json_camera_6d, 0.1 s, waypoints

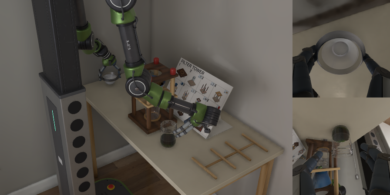R 173 145 1776, -62 43 65, -48 45 -75, 95, tips 0 -57 145, 12 56 147, -12 56 147. L -234 -134 2383, 0 86 52, 98 -12 19, 110, tips 0 62 146, 12 -65 147, -12 -65 147. Base. Camera 1170, 0 -86 -52
{"right": {"position": [0.173, 0.145, 1.776], "rotation": [0.622, 0.779, 0.075, -0.477, 0.453, -0.753], "gripper": 0.095, "thumb": [0.000, -0.057, 0.145], "index": [0.012, 0.056, 0.147], "middle": [-0.012, 0.056, 0.147]}, "left": {"position": [-0.234, -0.134, 2.383], "rotation": [-0.219, -0.503, 0.836, 0.976, -0.116, 0.186], "gripper": 0.110, "thumb": [0.000, 0.062, 0.146], "index": [0.012, -0.065, 0.147], "middle": [-0.012, -0.065, 0.147]}, "base": [0.000, 0.000, 0.000]}

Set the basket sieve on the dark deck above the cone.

{"right": {"position": [0.173, 0.145, 1.776], "rotation": [0.622, 0.780, 0.075, -0.477, 0.453, -0.753], "gripper": 0.096, "thumb": [0.000, -0.057, 0.145], "index": [0.012, 0.056, 0.147], "middle": [-0.012, 0.056, 0.147]}, "left": {"position": [-0.212, -0.174, 2.320], "rotation": [-0.135, -0.511, 0.849, 0.991, -0.072, 0.115], "gripper": 0.096, "thumb": [0.000, 0.049, 0.147], "index": [0.012, -0.052, 0.149], "middle": [-0.012, -0.054, 0.149]}, "base": [0.000, 0.000, 0.000]}
